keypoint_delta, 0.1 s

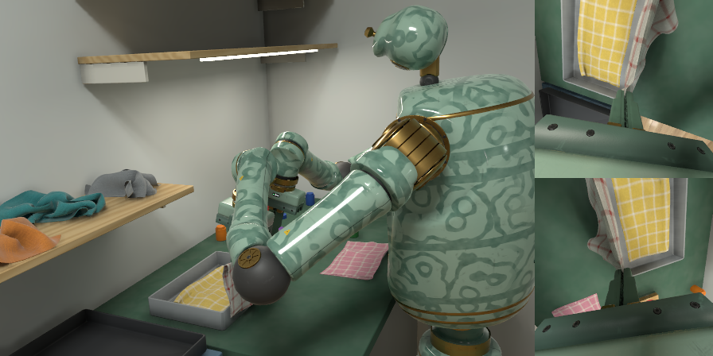R -12 436 1220, -23 97 12, -87 -26 42, 2. L -86 436 1069, -23 97 12, 87 26 -42, 2. Base. Camera 579, -1 24 97, 100 5 0

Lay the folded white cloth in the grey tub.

R486514507492497504500499500 L486513507492498502500500498 B500500500
